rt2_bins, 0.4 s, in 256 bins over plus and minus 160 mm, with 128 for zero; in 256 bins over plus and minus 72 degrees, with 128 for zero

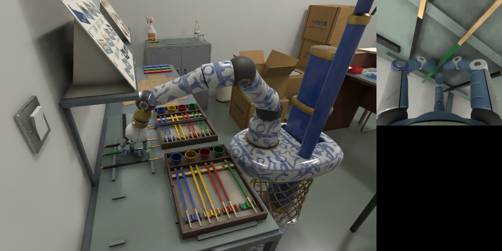R 670 2 21, 33 -12 -93, 3 99 -12, 17, tips 0 -16 132, 14 8 132, -14 8 132. Base. Camera 608 693 569, -21 -81 -54, -97 25 0

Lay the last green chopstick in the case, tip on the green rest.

0 128 128 128 128 128 128 240 128 126 128 130 129 128 130 127 128 128 128 128
